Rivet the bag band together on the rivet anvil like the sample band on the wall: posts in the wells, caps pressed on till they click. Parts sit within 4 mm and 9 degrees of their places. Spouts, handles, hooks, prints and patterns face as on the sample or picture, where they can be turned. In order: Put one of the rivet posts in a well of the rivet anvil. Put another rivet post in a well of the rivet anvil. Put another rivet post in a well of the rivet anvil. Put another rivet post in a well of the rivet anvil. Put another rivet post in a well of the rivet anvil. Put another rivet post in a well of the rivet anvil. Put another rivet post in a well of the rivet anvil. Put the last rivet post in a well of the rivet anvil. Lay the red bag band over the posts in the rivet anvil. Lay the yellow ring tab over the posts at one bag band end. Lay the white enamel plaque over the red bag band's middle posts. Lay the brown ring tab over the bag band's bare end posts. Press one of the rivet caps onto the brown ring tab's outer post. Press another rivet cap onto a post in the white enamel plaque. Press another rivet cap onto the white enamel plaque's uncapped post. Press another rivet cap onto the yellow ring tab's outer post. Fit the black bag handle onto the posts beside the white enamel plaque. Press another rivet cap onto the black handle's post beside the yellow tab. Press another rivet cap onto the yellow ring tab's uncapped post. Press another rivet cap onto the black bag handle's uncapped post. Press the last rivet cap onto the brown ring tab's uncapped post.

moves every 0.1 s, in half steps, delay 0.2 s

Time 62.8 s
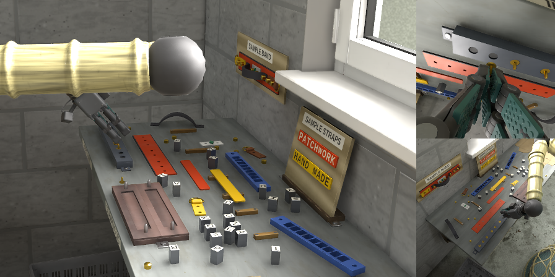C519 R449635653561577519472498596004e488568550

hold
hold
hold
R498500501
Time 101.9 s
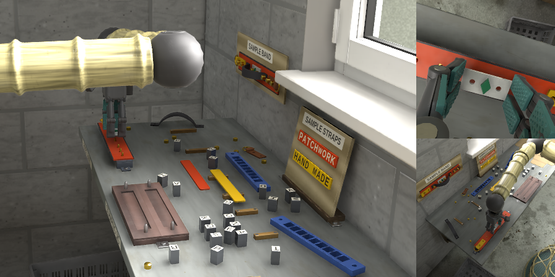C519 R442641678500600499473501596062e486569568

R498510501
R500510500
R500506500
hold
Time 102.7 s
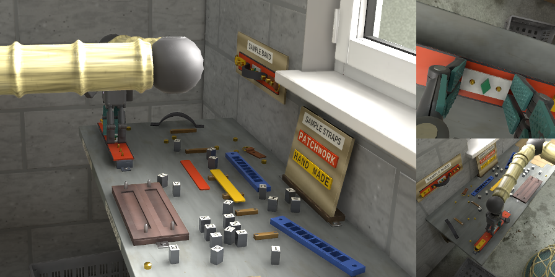C519 R442645678500600501473499596062e486571568

R500498500498500501510
R500498500500500500506
R500498500500500500500
hold
R500496500
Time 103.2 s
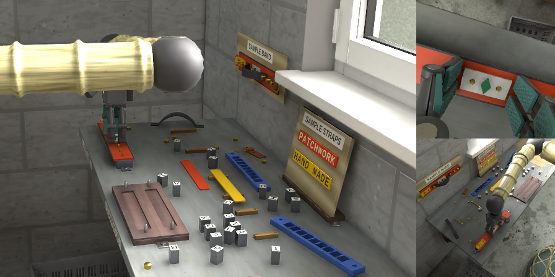C519 R442644678500600500473500596068e486571568

R500480500e500498497
R507466500500502500500
R538468498503514500500
R571476497508528501460e506494452
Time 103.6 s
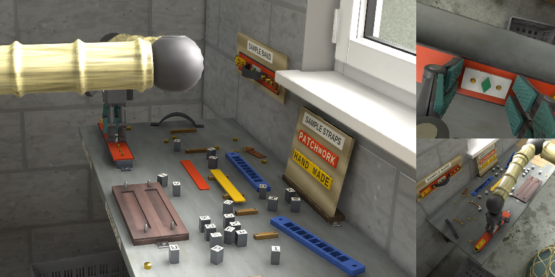C519 R442643678500600500473500596068e486571568

R590488493511534502460e506508442
R597498493510536500460e504510446
R600500493510538500460e502510454
R599498495510538500477e502508454
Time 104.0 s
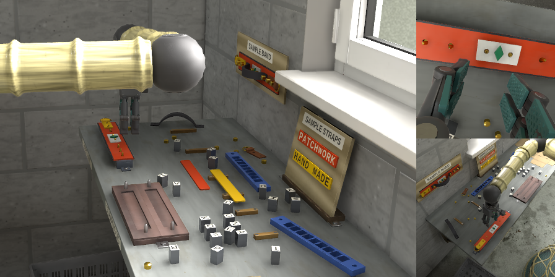C519 R456637677499600505490495599043e487569559

R600498493510536498500e501506460
R600502493509536496500e500510466
R600500493509538496500e500506468
R597500493509536496500e500504478
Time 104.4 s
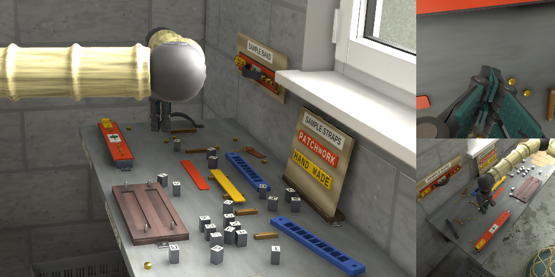C519 R477637675501599512517487598000e488571550

R600500493509536496500e500506478
R600498493508538494500e500506486
R599498495510538493500e500502493
R599500495510536493500e500504493
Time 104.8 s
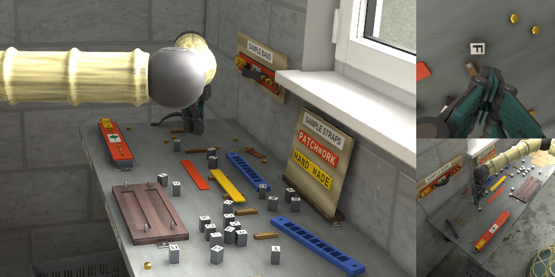C519 R500637674508598518543481588000e488573544

R602498492509536491500e500504497
R600500493507538493500e500498503
R596506494506536491500
R593510494506534491500
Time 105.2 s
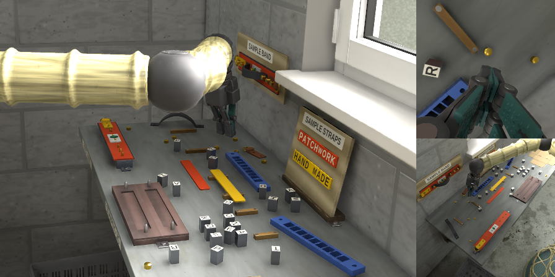C519 R524637671518596521567472569000e488573544

R570512495504526492500e501514512
R540520499503516493500
R517516503
R504504502
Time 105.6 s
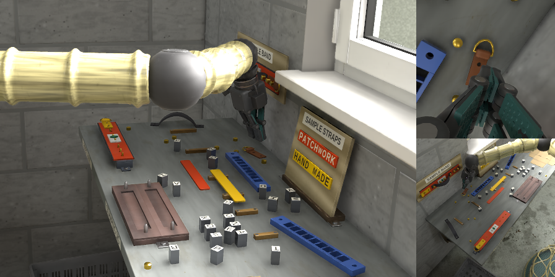C519 R541639670526594519578467553000e488574546

R497498500500500500500
hold
hold
hold
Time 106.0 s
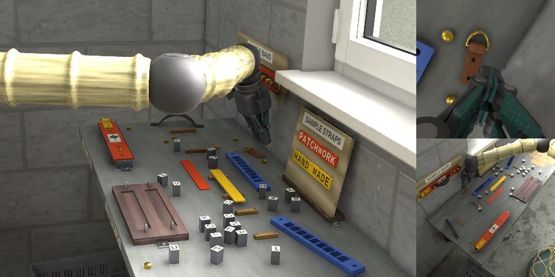C519 R543640670528594519579466550000e488575546

R498500501
hold
R498500504
hold
R498500501
hold
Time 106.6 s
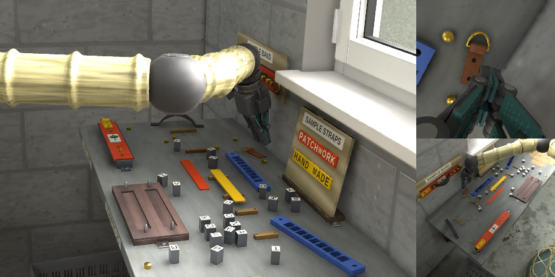C519 R543641670528594519579466550000e488576547

hold
R498510501
R497520502
R497526502
R497526502
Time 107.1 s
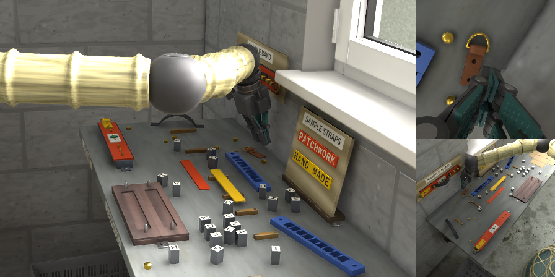C519 R543642670528594519579466550000e488576547

R498524501499500498500e500518503
R498522501
R500514500
hold
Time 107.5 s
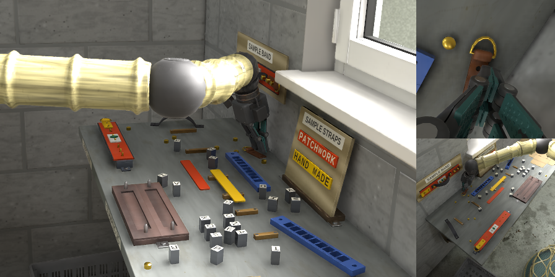C519 R542647671529594519579466551000e488579547

hold
R491502509
R481502515
R476504522
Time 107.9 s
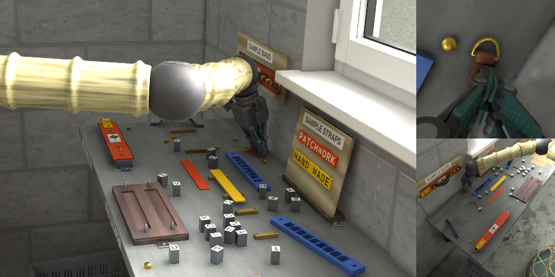C519 R542649671529594519579466551000e488579548

R476504522
R475504520
R475504520e500506514
R476504522e499510513
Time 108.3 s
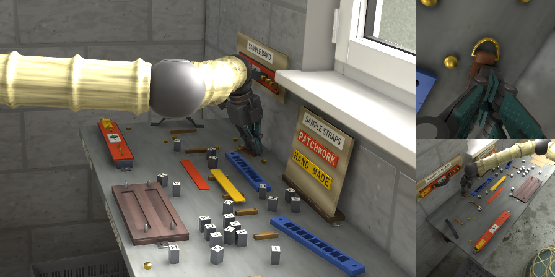C519 R537649675529594519579465551000e488578551

R476504522
R476504522
R473504521
R475504520
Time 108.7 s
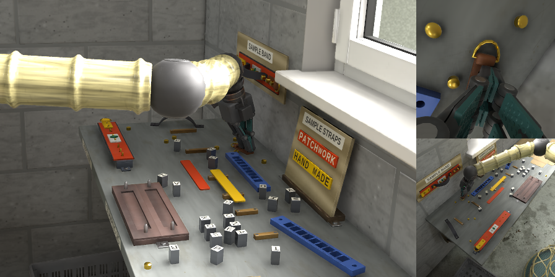C519 R532649679529594519579465551000e488579554

R478504520
R479504519
R480504517e499508513
R486504512
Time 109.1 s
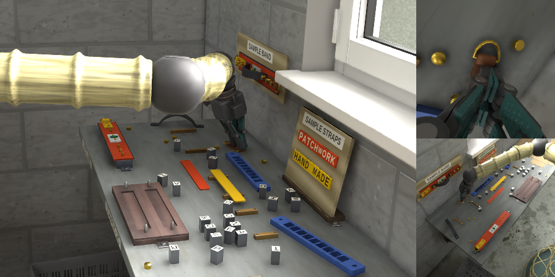C519 R527649683529594519579465551000e488578557

hold
hold
hold
R497492500
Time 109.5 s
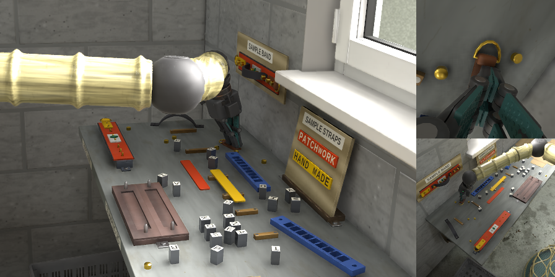C519 R525649685529594519579465551000e487579558

R495482496500500503500
R495480496494500512500
R496486498487500519500
R497492502483498524500
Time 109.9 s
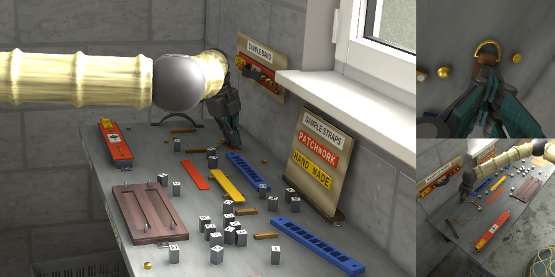C519 R524647685527595518580467551000e488578558

R497492500482498527500e495502542
R497490500484500526500e495506545
R499492498483500521539e494502543
R501484504490498514500
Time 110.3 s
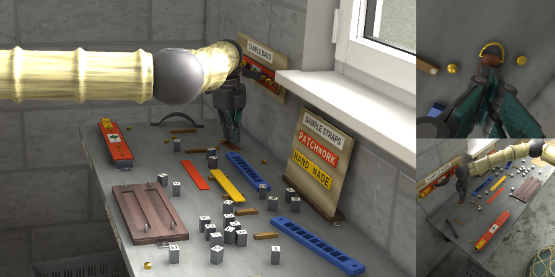C519 R523645684509599506583489554000e487577565

R503480508
R503484505498500501500
hold
hold
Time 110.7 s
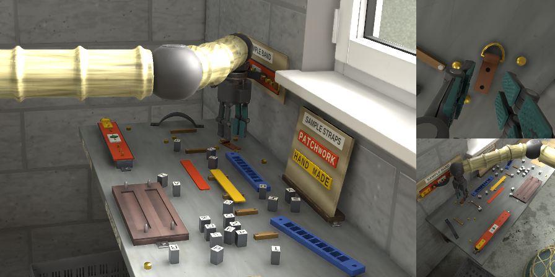C519 R524642685500600500584500555039e486576572

hold
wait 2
R502500499
hold
hold
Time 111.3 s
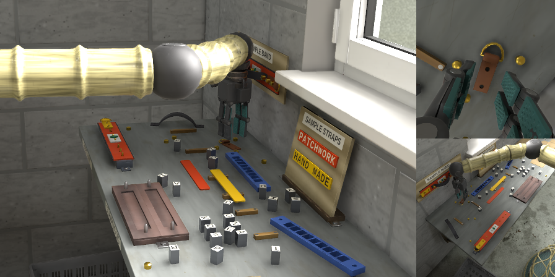C519 R524642685500600500584500555039e486576572

hold
R500508500500502500500
R499516498
R499524498500502500500
R499526498
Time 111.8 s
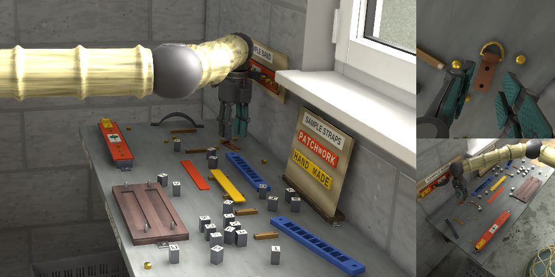C519 R524642685500600500584500554039e486576572

R499528498e500518500
R500524500e499520498
R500518500
R498512501
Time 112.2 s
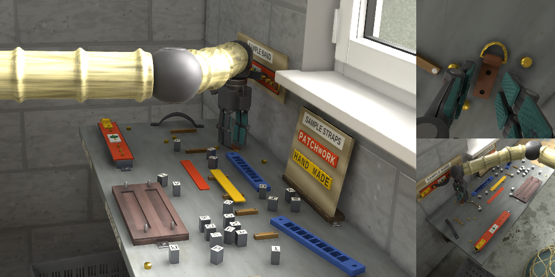C519 R524648685500600500584500554039e486578572

hold
hold
hold
R500506500500500500482
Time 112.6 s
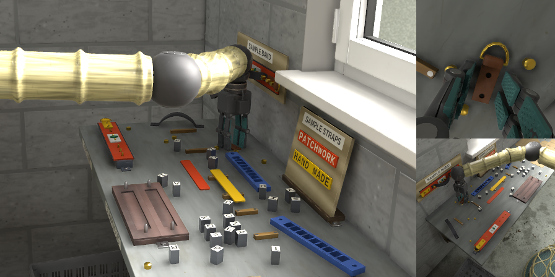C519 R524650685501600500584499554039e486580572

hold
hold
hold
hold
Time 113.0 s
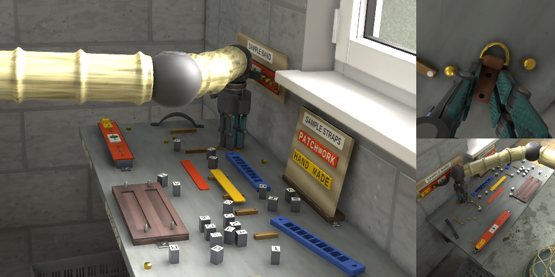C519 R524650685501600500584499554024e486580572

hold
R497488500
R496470498498498501500
R492456496500486500500e502482489
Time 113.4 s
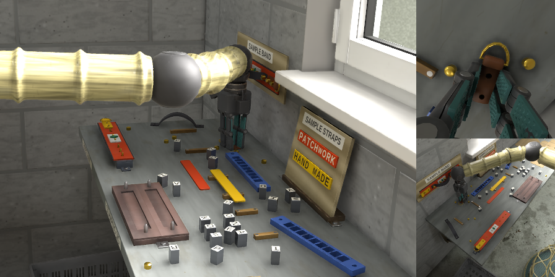C519 R524650685501600500584499554023e486580572

R488456494500474500500e503484491
R487460492500466500500e502484486
R484462494500464500500
R477470492500462500500
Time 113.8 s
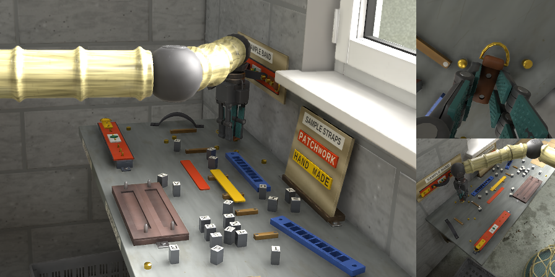C519 R523641684501600500577499564023e486576570

R475472488501462502500
R472478485501462502500e503490476
R469484483498462501500e502496474
R466492482498464501500e502498474
